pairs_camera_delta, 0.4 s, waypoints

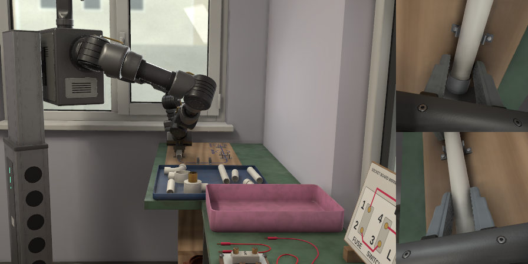R -86 80 1933, -4 51 86, 100 1 4, 23. L -91 56 2059, 17 97 14, -98 18 -1, 32. Base. Camera 437, 2 -99 -17

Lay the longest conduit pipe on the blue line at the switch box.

R: position x=+0 y=+0 z=-2 rotation rx=+0.3 ry=+0.0 rz=+0.0 grip=-23 | L: position x=+1 y=+4 z=-19 rotation rx=-0.2 ry=+0.0 rz=+0.0 | base forward=+0 left=+0 turn_left=+0.0
